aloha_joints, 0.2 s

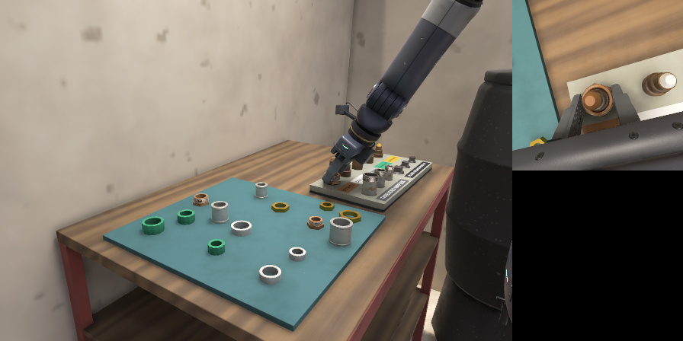R joints 24 47 99 63 12 100, 549 -171 866, 50 -3 -86, -6 -100 0, 39. Torso joints 530. Base. Camera 204 628 1168, 55 -77 -32, -81 -59 0
[0.414, 0.826, 1.721, 1.101, 0.204, 1.738, 0.36, 0.530, 0.000, 0.000, 0.000]

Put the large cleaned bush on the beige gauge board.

[0.415, 0.841, 1.719, 1.167, 0.197, 1.670, 0.27, 0.530, 0.000, 0.000, 0.000]
